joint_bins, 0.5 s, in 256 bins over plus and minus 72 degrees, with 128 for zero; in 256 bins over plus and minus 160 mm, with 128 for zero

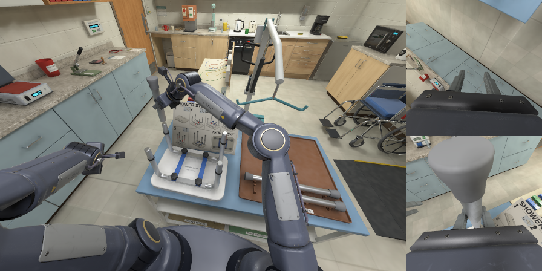R joints -26 67 58 42 129 -56 -12, 548 309 378, 26 74 -63, 94 -33 -1, 30. L joints 51 -15 10 128 128 -20 -73, 309 503 240, 40 50 -77, -82 -17 -54, 45. Torso joints 511. Base. Camera 52 16 727, 69 12 -71, 18 -98 0

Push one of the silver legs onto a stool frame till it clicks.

130 128 127 133 126 132 130 1 128 128 128 128 128 128 128 105 128 128 128 128
